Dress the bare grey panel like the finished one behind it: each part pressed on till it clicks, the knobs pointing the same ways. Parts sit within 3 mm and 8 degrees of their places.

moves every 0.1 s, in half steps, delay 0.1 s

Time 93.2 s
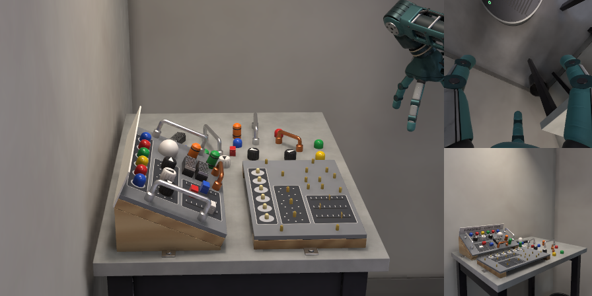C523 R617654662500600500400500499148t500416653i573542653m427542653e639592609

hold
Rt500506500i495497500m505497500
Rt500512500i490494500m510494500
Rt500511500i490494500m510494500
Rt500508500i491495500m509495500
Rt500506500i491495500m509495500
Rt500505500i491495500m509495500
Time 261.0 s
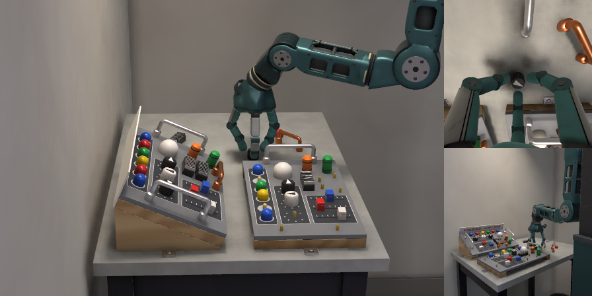C523 R516664631500600500587500451031t500477652i521512652m479512652e595605605

Rt500504500i496498500m504498500
R500500500t500504500i496498500m504498500
Rt500504500i496498500m504498500
Rt500501500i499499500m501500500
Rt500506497i492495496m508495496
Rt500512494i484491491m516491491
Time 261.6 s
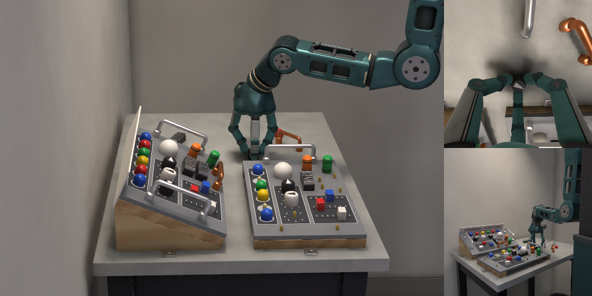C523 R516664631500600500587500451023t500481653i518510653m482510653e595605605

Rt500516492i480488488m520488488
hold
Rt500514493
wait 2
R500476492500502500500
R500450478
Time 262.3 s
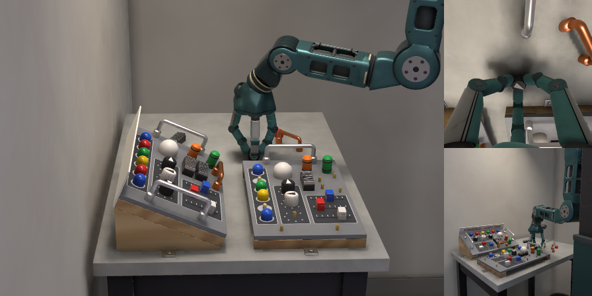C523 R516664631500600500587500451020t500483652i516509652m484509652e595605605

R498438449500504500500
R497438425
R499442413500504500500
R500450408500506498500
R503468402500506498500
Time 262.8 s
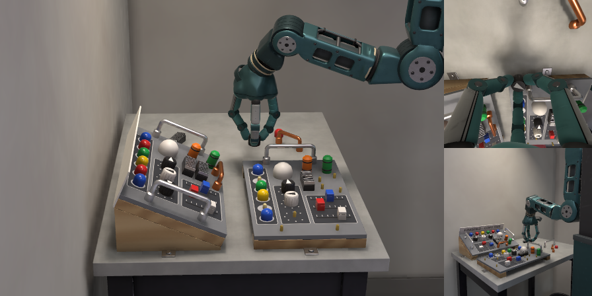C523 R516648613499600501585501448020t500483651i516509652m484509652e595605604

R506486397498506500500
R514500395498506500500
R518506396500506498500
R522506396500504498500
R526506397498504498500
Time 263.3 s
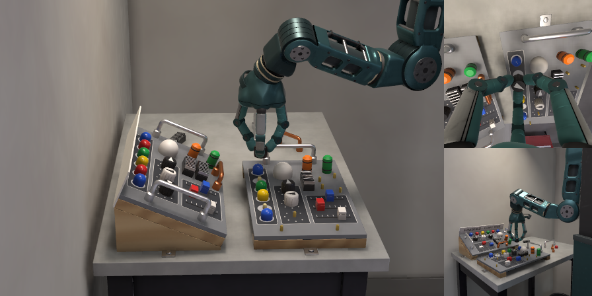C523 R519645585500600501582501443020t500483651i516509652m484509652e591605601

R533506398498506500500
R537506401498506500500
R542508404498506498500
R541514410500506498500
R531524433
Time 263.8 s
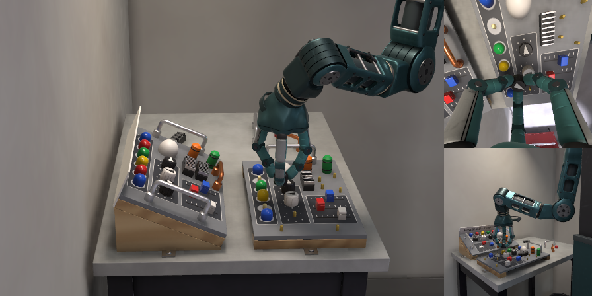C523 R529647558499600500579501439020t500483651i516509652m484509652e587604592

R520530457498502498500
R509524482498502498500
R501512496
R500504500
hold
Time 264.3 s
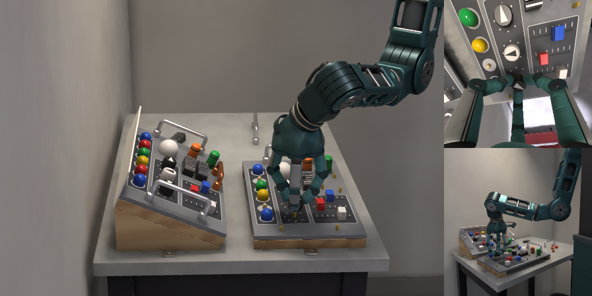C523 R532653550500600500578500437020t500483651i516509652m484509652e587603590

hold
R498502502496496499500
R498506502493492497500
R498508502495494497500
R498506502
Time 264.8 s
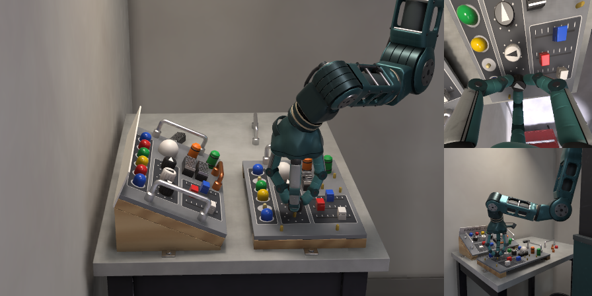C523 R532654550501600497580497440020t500483651i516509652m484509652e587604592

R498506500
R500508500
R502510500
R502514500
R500510500
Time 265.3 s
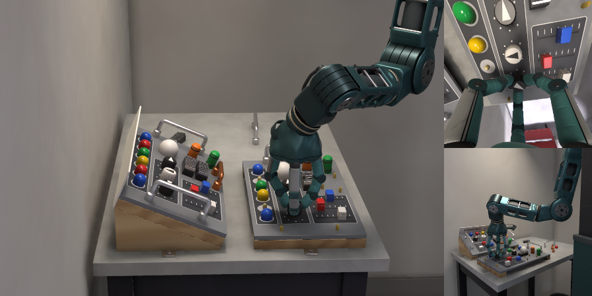C523 R532656550502600497580497440020t500483651i516509652m484509652e587604592

hold
Ri480490488m520490488
Ri480490488m520490488
Rt500510495i485492492m515492492
Rt500503499i495497498m505497498
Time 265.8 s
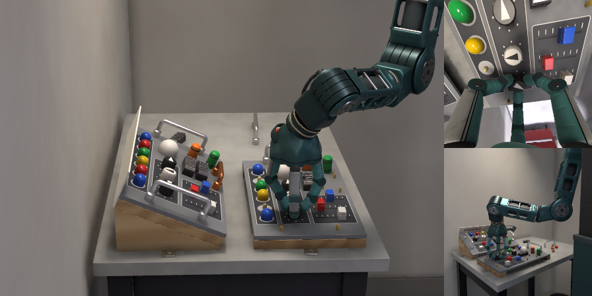C523 R532657550502600497580497440020t500483652i516509652m484509652e587604592

Rt500499500i501500500m499500500
Rt500499500i501501500m499501500
Rt500498500i501501500m499501500
Rt500498500i502501500m499501500
Rt500496500i503502500m497502500
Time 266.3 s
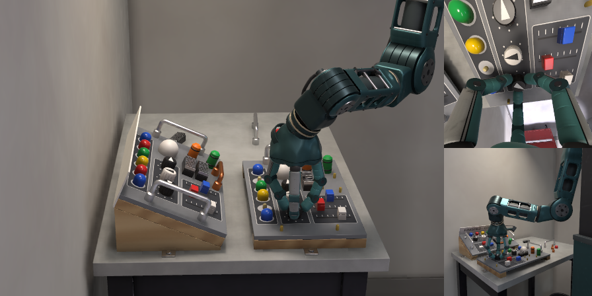C523 R532657550502600497580497440026t500480652i519511652m481511652e587604592

hold
Rt500497500
Rt500498500i501501500
Rm499501500
R502498500t500499500
R502498500500494500500
R502498500498470502500
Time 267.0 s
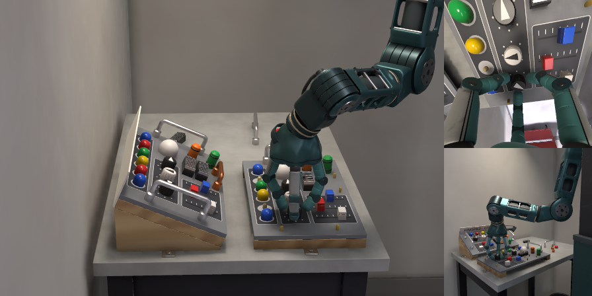C523 R532657550502600497581497441034t500475652i522513652m478513652e588604592

R500500500498444502500
R500500500498432502500
R500500500498430502500
R500500500498430502500
R500500500498436502500
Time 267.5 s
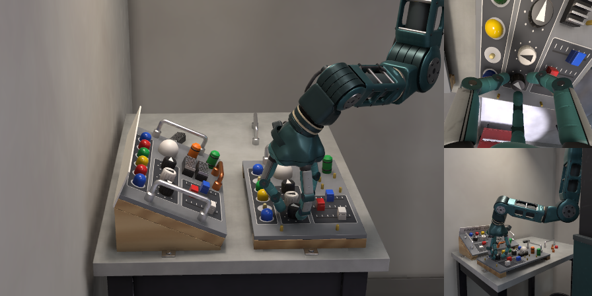C523 R532657550502600497600498491034t500475652i522513652m478513652e593605600

R500500500498460502500
R500500502
hold
R500500500500500500500
hold
Rt500502500i498499500m502499500
R500500500502500502500t500504500i496498500m504498500
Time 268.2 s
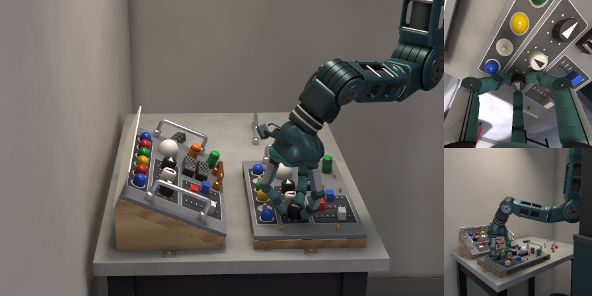C523 R532657550501600497599499516034t500475652i522513652m478513652e595605601

R500502500507500503500
Rt500504500i496498500m504498500
Rt500504500i496498500m504498500
Rt500504500i496498500m504498500
R500500500500506500500t500499500i500500499m502499500
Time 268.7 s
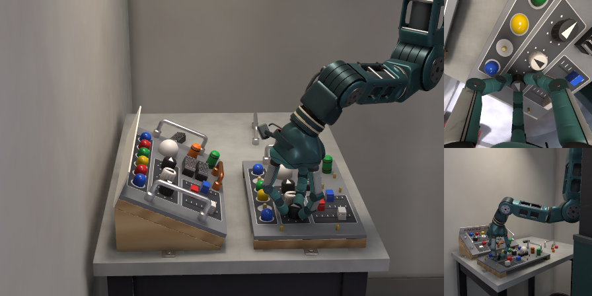C523 R532657550500600500599500516023t500480652i517510653m483510653e594605601

R500500500500532500500t500505498i492496496m508496496
R500500500500558500500t500511495i485491492m515491492
R500500500500570500500t500515493i482489490m518490489
R500500500502574500500t500515492i481489488m519489488
R500500500502574500500i481489489
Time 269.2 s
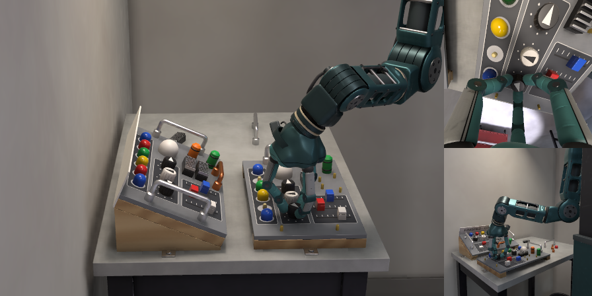C523 R532657550500600499596500473019t500482652i516509652m485509652e590604595

R500500500500568500500m518489489
R500498500500542500500
hold
R500500500500502500500
hold
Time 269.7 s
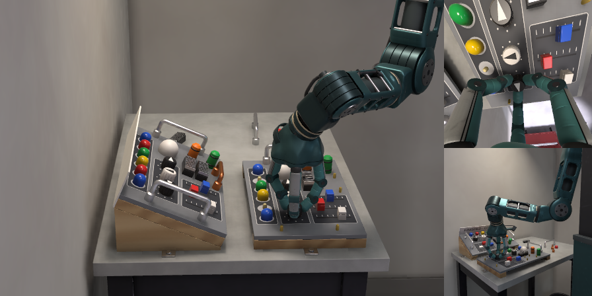C523 R532657550500600500578500437019t500482651i516509652m485509652e587604591

hold
R500506500500502500500t500519490i476486485m523486485
R500512500500504500500t500531480i463478468m537479468
R500518500t500538471i456474453m544474453
R502528500t500538471
R502528500
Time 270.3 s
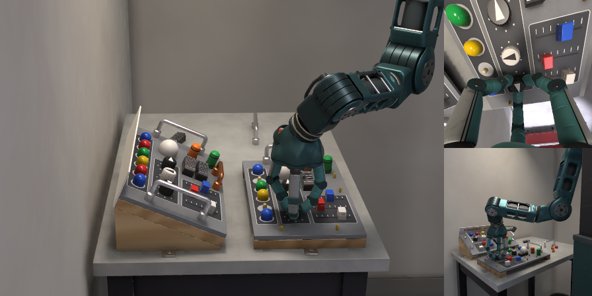C523 R532658550499600499577500436017t500483650i515509651m486508651e587603590

hold
hold
R502510500
R502496500
R500494500
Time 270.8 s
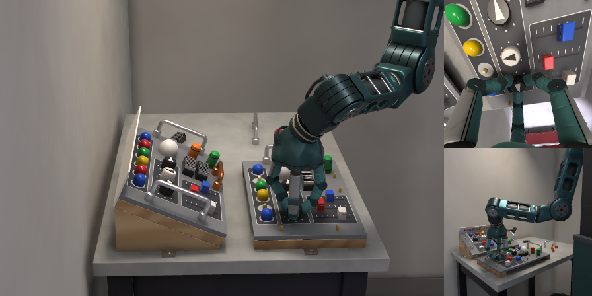C523 R532658550499600499577501436017t500483650i515509651m485508651e587603590

hold
hold
hold
hold
Rt500521488i473484481m527484481
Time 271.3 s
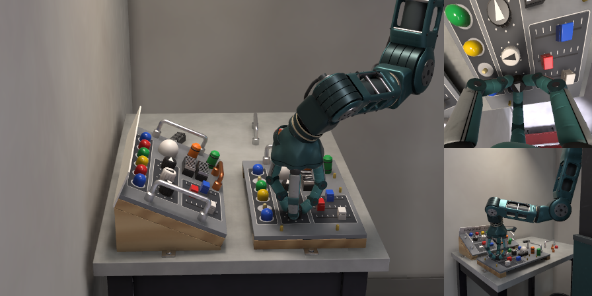C523 R532658550500600500577500436017t500483650i515509651m485508651e587604591

R500490502500502500500t500499500i499500500m501500500
R493474516500506500500i501500500m499500500
R480456534500510500500t500499499
R464458564500518502500t500498500i500500499m501499498
R454472587500524502500t500494501i504503500m496502500
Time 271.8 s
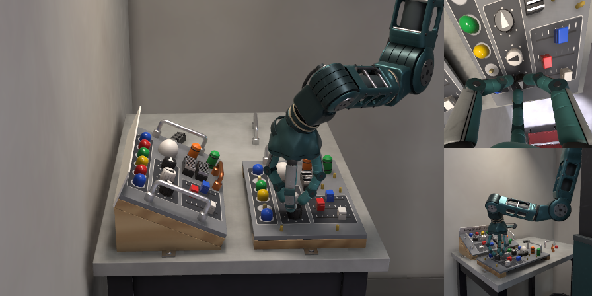C523 R530653553499600500574500433021t500482650i517510651m483510652e586603591

R448478596502528502500t500488502i510506501m489506501
R445480594503528504500t500483502i515508501m485509501
R445480592503528504500t500481501i517510501m483510501
R445480594501528504500t500486500i513508500m487507500
R446478596501526504500t500492500
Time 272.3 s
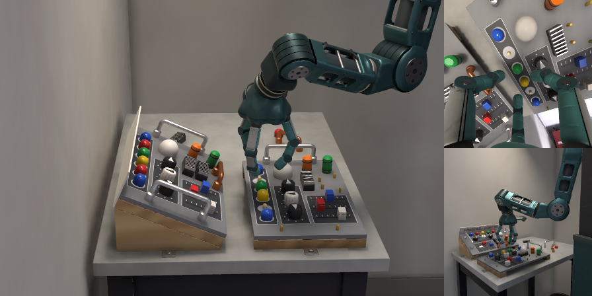C523 R517646578498600501555502417055t500463652i531518652m469518652e583604596

R446478596503524504500
R445480594503522504500
R445480594501522504500
R447482594501520504500
R447486592501518504500
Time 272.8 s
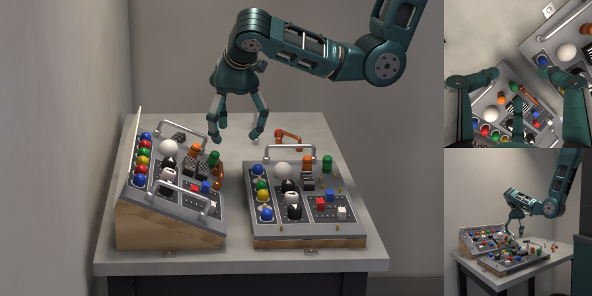C523 R500640607495600501533503406072t500455652i539522652m462522652e571601600

R447508590503516504500
R449534590503514504500
R450546587501512504500
R452548585501510504500
R451550583501508504500
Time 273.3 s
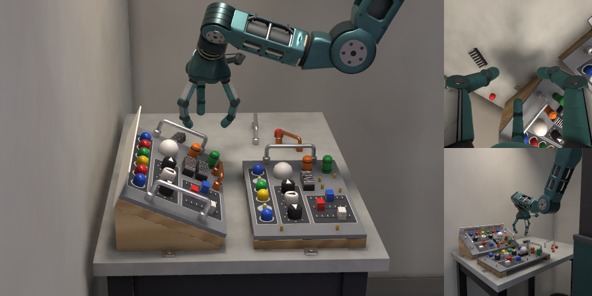C523 R486646632493600502520504402072t500455652i539522652m462522652e558596608

R453550581501508504500
R462546565503506504500
R474538542503504504500
R487526519
R497512505
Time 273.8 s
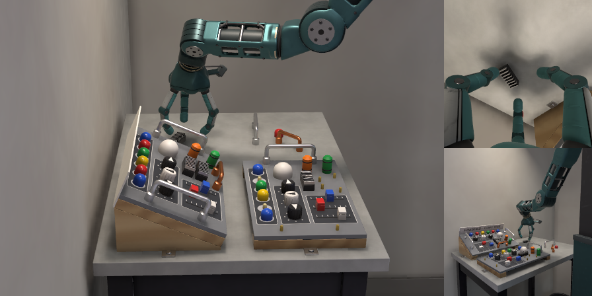C523 R477658649491600503514505401072t500455652i539522652m462522652e548588615

R500504498
hold
hold
hold
R500514500t500505500i496498500m504498500
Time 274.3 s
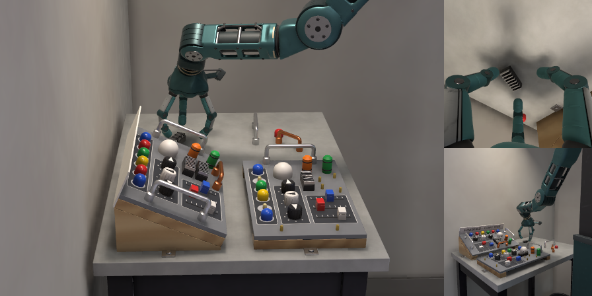C523 R477659649490599504514505401072t500455652i539522652m462522652e548588615

R500526500
R500526498t500505500i496498500m504498500
R500520498t500505500i496498500m504498500
R500512500t500505500i496498500m504498500
Ri496498500m504498500
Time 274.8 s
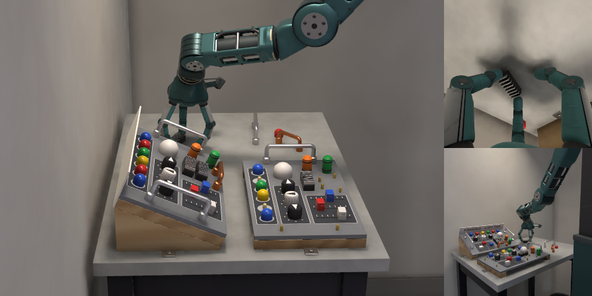C523 R476664649490599504514505401059t500463652i533519652m467519652e546587616

Rt500509498i489494497m511493497
Rt500520493i475486490m526485489
Rt500527489i470483484m533481483
Rt500520492i485491492m525485488
Rt500513496i505503504m517490494
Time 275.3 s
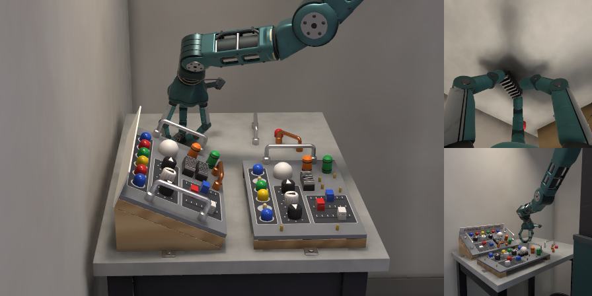C523 R476664649490599504514505401033t500466652i505503640m470517651e546587616

Rt500509497i516509509m512493496
R504498497t500504499i518510509m507496499
R512482489t500503499i514508505m504498499
R526462476t500502500i510506503m503498500
R551456457498502500500t500501500i506504501m502499499
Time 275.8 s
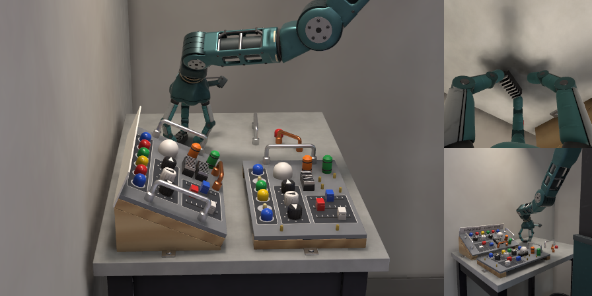C523 R479660647490599504514505401051t500464652i526515651m469518652e551591614

R573462439t500504499i500500499m505497498
R582466433t500509498i494497498m510494497
R582468431t500513496i488493496m515491495
R580470431498500500500t500514496i489494496m516490494
R580470431498498498500t500511497i496497499m513492496
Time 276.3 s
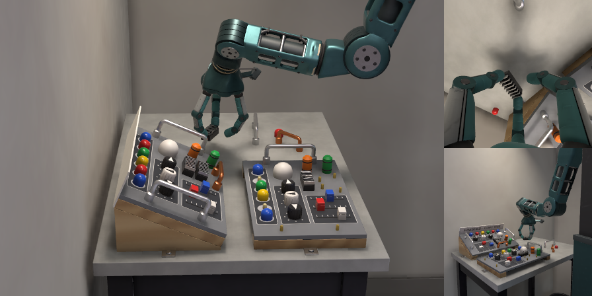C523 R498652631489599503513505401045t500465652i520512648m469518652e570601607

R580470433498496498500t500507498i504502502m509494497
R580470433498494498500t500504498i508505503m506496498
R580470431500492498500t500503499i509505503m504497499
R580472431500488500500t500502500i508504502m502498500
R584482428500486500500t500505499i502501500m504497499
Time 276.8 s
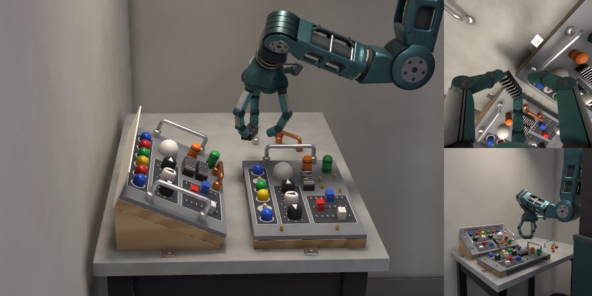C523 R522643610489599502520504402051t500464652i526515651m469518652e594605603

R584494428500482498500t500509498i495497498m510494497
R584504428500478498500t500511497i491495497m513492496
R582514429500474498500t500510497i493496498
R580526431500470500500t500511497m513492496
R575534436500468500500t500508498i502501501m509494497
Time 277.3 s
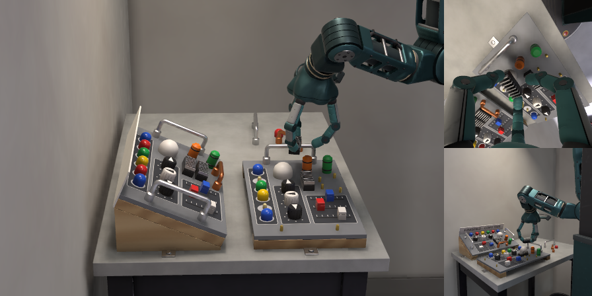C523 R544644591489599501540505409045t500465652i519511648m469518652e609604613

R558542452500474498500t500506499i505503502m507495498
R535542471500482498500t500505499i506504502m505496499
R515530485t500504499i506503502m504497499
R503514493498496500500t500503499m503497499
R500506498i503502501m503498499
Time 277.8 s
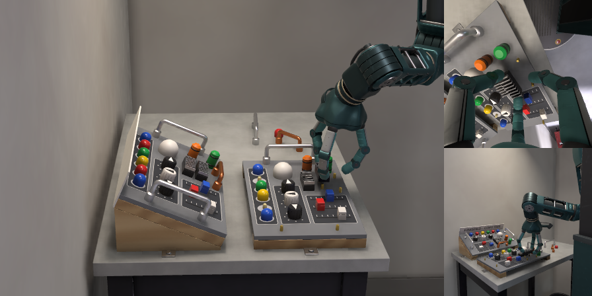C523 R553653583489599500553506415051t500465652i526515651m468518652e610603620

Rm503497499
Rt500506499i498499500m506495499
Rt500508498i495497498m510494497
Rt500508498i494497498m511493497
R498502500499498496500t500506499i498499500m508494498
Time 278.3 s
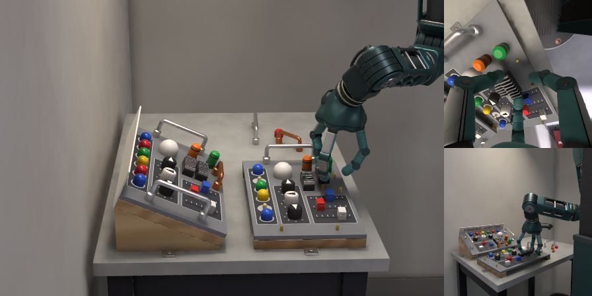C523 R553653583489599499553505416049t500465652i524514650m469518652e610603620

R496504501501498494500t500505499i502501501m506496498
R498506500t500504499i504502501m504497499
R500508500t500503499i504502501m503497499
R500512500i504502501m503497499
R500514500m503498500
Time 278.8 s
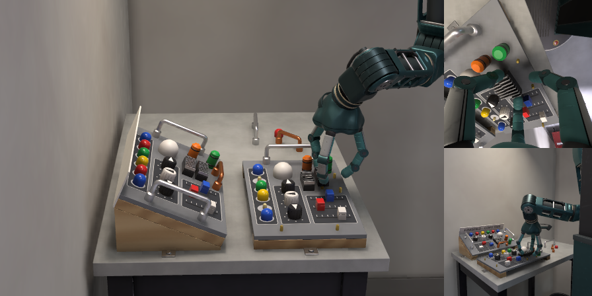C523 R553655583492600500554504416052t500464652i527516651m468518652e610603619

R500510500t500503500
Rt500504499m504497499
Ri499500500m505496498
Rt500503499m504497499
Rt500502499i501500500m503498499
Rt500501500m501499500
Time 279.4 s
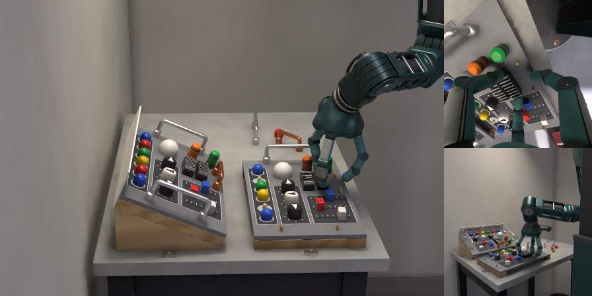C523 R553656583492600499554504416053t500464652i528516652m468518652e610603619

Rt500499500m499500500
Ri501501500m499501500
Rt500498500i502501500m498501500
Rt500498500i503502500m498501500
Rt500495500i506503500m495503500
Rt500494500i507504501
hold
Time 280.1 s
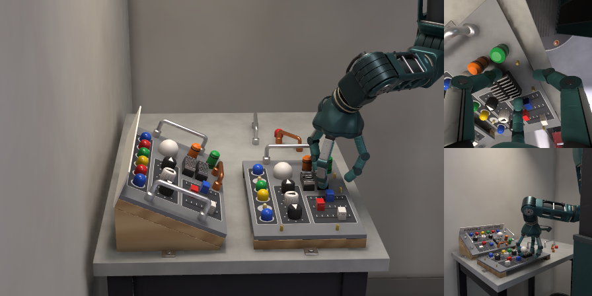C523 R553656583492600500554504416066t500458653i534520652m463521653e610603619

Ri504502500
Ri502501500
hold
hold
R500484500
R500472500
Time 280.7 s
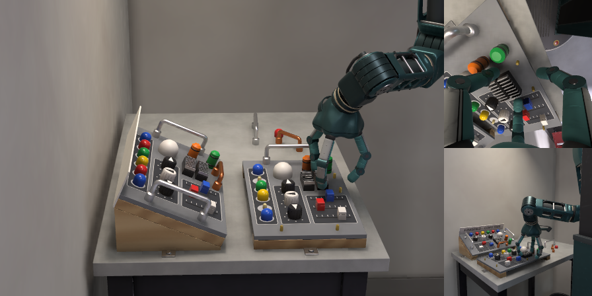C523 R553655583492600500554504416071t500456653i538522652m462522653e610603619

R500480500
hold
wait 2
R498498498t500505500i496498500m505497500
R496496499500498498500
Rt500505500i496498500
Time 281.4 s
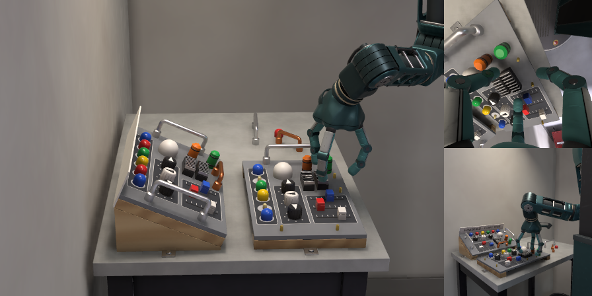C523 R553652583492600499554504416066t500459653i536521652m464521653e610603618

R498500500500500498500t500505500i496497500m505497500
R496502501t500505500i496497500m505497500
R496502499500500498500t500505500i496497500m505497500
R496500499t500505500i496497500m505497500
R498500500502500498500t500505500i496497500m505497500
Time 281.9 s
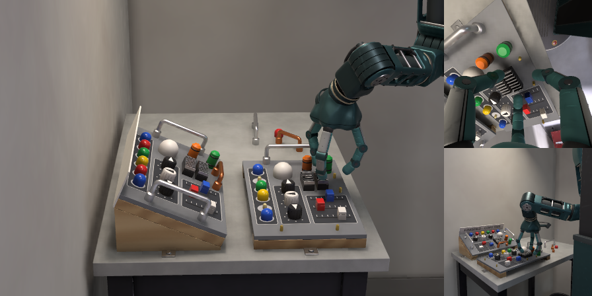C523 R552652583494600499555502416051t500467653i530517652m471517653e609603617

R498500500t500505500i496497500m505497500
R496500499500500498500t500505500i496497500m505497500
R496500499500500498500t500505500i496497500m505497500
R496500499t500505500i496497500m505497500
Rt500505500i496497500m505497500
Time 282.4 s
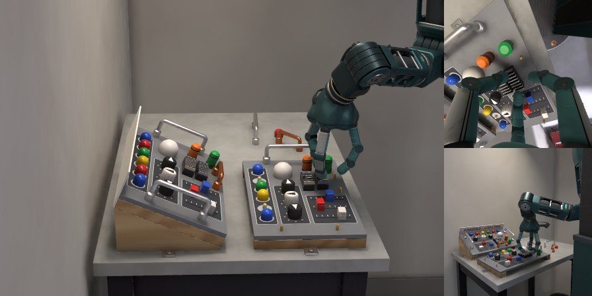C523 R551652583496600499555502416034t500475653i524514652m479512653e608604615

R496502501500500498500t500505500i496497500m505497500
R496502501t500505500i496497500m505497500
R496500501502500498500t500505500i496497500m505497500
Rt500505500i495497500m505497500
R496500499500500498500t500505500i495497500m505497500
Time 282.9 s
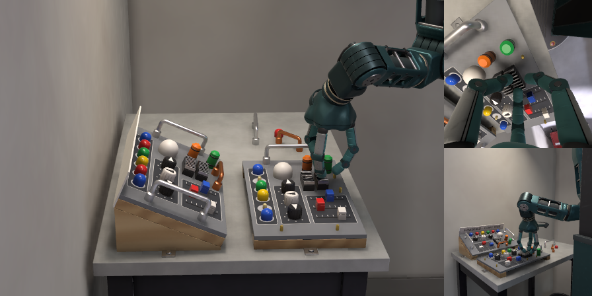C523 R550653583497600500555501416019t500483653i517510653m486508653e608604614

R496500499500500498500t500505500i495497500m505497500
R496500499t500505500i495497500m505497500
R496500501500500498500t500505500i495497500m506497500
R496500501t500505500i495497500m505497499
R498500498502500498500t500505500i495497500
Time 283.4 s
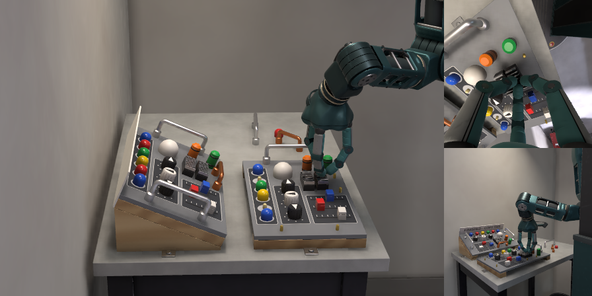C523 R549653583499600500555500416004t500490653i511506653m493504653e607604613

R498502498i495497500
R498506500t500504498i496497498m506497497
R500512500t500506497i494496496m508496496
R500522500
R500530502t500508496i491495495m511494494
